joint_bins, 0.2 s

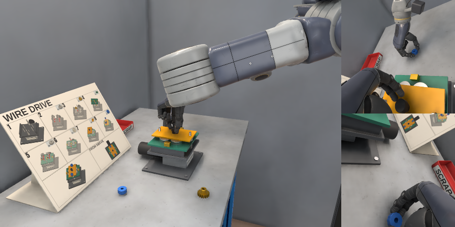R joints 45 54 -85 58 75 -51 -38, 569 -227 19, -9 -9 -99, 69 71 -13, 19, tips 14 28 124, 24 61 125, 7 63 126, -10 43 56, -22 42 51. L joints 30 74 -103 93 58 -43 24, 488 -3 140, 0 0 -100, -65 76 0, 29, tips 15 -25 125, 24 -69 125, 6 -69 125, -10 -40 66, -22 -39 59. Torso joints 680. Base. Camera 194 794 486, 34 -88 -33, -93 -36 0

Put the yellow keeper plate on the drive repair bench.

128 128 128 128 128 128 128 13 127 117 131 129 133 130 128 134 130 128 128 128 128 128 128 129 128 128 128 128 128 128 49 128 124 128 128 135 128 128 134 128 128 128 128 128 128 128 128 128 128 128
